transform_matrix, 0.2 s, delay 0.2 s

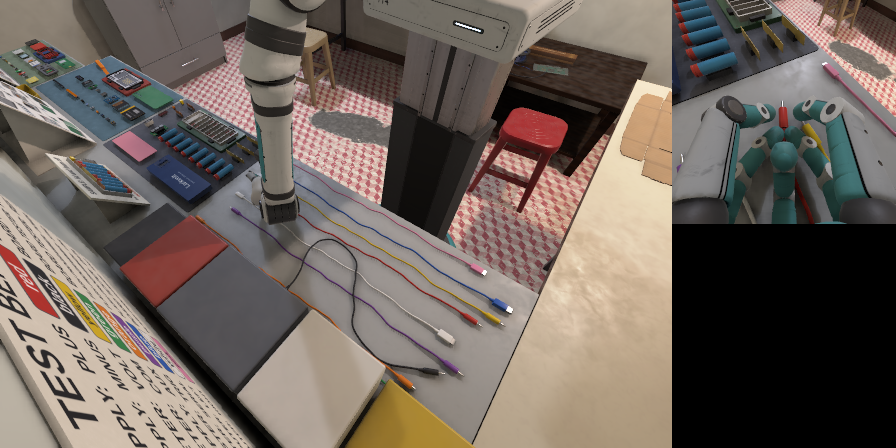R 439 -201 27, -31 -78 -54, -38 63 -68, 22, tips 0 -28 147, 28 -9 147, 5 7 147, 12 -17 94, -8 -2 147. Base. Camera 717 393 669, -40 -44 -80, -72 70 -3
matrix: -0.869 -0.384 -0.312 0.439 0.002 0.628 -0.779 -0.201 0.494 -0.677 -0.545 0.027; gripper: 0.022; thumb: 0.000 -0.028 0.147; index: 0.028 -0.009 0.147; middle: 0.005 0.007 0.147; ring: 0.012 -0.017 0.094; little: -0.008 -0.002 0.147
base: 0.000 0.000 0.000

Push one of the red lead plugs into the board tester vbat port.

matrix: -0.869 -0.384 -0.313 0.439 0.004 0.627 -0.779 -0.201 0.495 -0.678 -0.544 0.037; gripper: 0.020; thumb: 0.000 -0.029 0.147; middle: 0.002 0.005 0.145; ring: 0.012 -0.017 0.093; little: -0.002 -0.002 0.143
